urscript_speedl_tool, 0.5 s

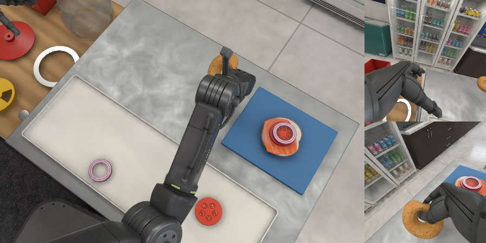R 113 762 419, -22 64 74, 92 38 -5, 5, tips 12 26 104, 13 50 106, 5 37 61, -8 34 54, -18 33 49. L -366 647 501, 75 63 -21, -19 -10 -98, 81, tips 13 10 103, 18 -89 104, 3 -89 105, -11 -90 102, -24 -88 86. Base. Camera 1765, -1 94 35, 100 1 0

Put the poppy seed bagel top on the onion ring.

speedl(in_tool([-0.048, 0.161, -0.157, -0.06, 0.08, 0.19]), a=5) # right
rq_move(249) # right
set_thumb([0.000, 0.000, 0.000]) # right
set_index([0.000, 0.000, 0.000]) # right
set_middle([0.000, 0.000, 0.000]) # right
set_ring([0.000, 0.000, 0.000]) # right
set_little([0.000, 0.000, 0.000]) # right
speedl(in_tool([0.000, 0.000, 0.000, 0.00, 0.00, 0.00]), a=5) # left
rq_move(0) # left
set_thumb([0.000, 0.000, 0.000]) # left
set_index([0.000, 0.000, 0.000]) # left
set_middle([0.000, 0.000, 0.000]) # left
set_ring([0.000, 0.000, 0.000]) # left
set_little([0.000, 0.000, 0.000]) # left
set_base([0.000, 0.000, 0.000])
